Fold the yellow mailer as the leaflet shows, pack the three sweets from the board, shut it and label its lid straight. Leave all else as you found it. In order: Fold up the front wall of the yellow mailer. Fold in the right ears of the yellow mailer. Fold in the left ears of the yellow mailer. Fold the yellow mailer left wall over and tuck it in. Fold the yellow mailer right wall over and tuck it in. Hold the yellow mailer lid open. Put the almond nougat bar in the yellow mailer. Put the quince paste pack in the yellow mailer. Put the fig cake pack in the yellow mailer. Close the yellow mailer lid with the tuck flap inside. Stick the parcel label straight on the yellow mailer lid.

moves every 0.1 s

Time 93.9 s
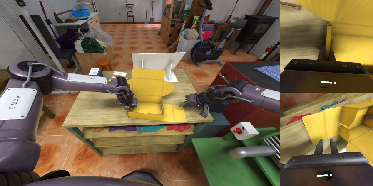C546 R568633346459585534412454509022e621545258 L481648358506592539599498489009e414549310 E509546

R545510497496498505500 L498507500503499495500
R537519497496498505485 L498507500503499495500
R525531498497498504500 L498507500503500495500
R514534498498498503500e496518511 L498507500503500496500
R507527499498499502500e496516511 L498507500503499497500
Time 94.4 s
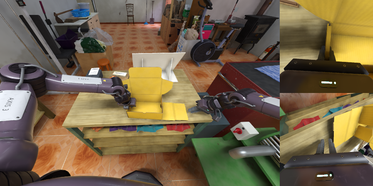C546 R583647345451583527416447509007e621551257 L481649357512592538599491489009e410550308 E509546

R499517500499500501500e497511509
R490506500501500502500 L499507500
R482498501502500504500
R477494502502501505500
R478489503502502507500
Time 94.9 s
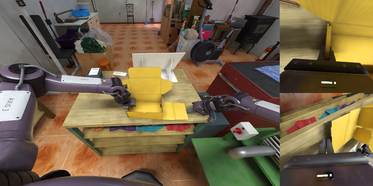C546 R576648345446579529419441508004e621555258 L481649358513592538599491490009e409550308 E509546

R482481503503502509500 L499507500504500501500
R482474502504501510500 L500507500504500503500
R480471502504502511500 L501507500504501503500
R481471504504503511506 L500507500504500503500
R477473504505504510500 L500507500504500503500
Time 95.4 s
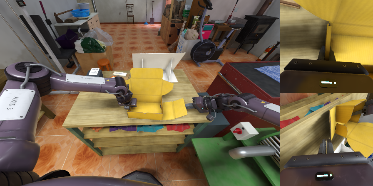C546 R567635347433565537433426507004e624556252 L481649358507592539599497490009e413550310 E509546

R473479505505505508540 L500507500504500503500
R469488506505505506540 L500507499504500502500
R467498506505505503540
R465507505504504501500e495506512
R469510504503503500500e494505514
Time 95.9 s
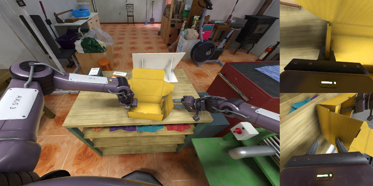C546 R550632350432556548439421506059e624559252 L481648358504592539599500490009e415549311 E509546

R478508503502503500500
R487505501
hold
R499500499500500499500 L500507500504500500500
hold
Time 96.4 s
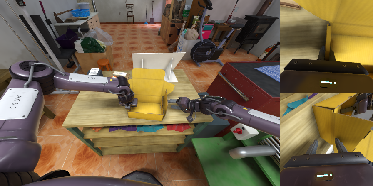C546 R546633351434556550439421507059e623560254 L481648358504592539599501489009e416549311 E509546

hold
R499500500
hold
R498500501
hold
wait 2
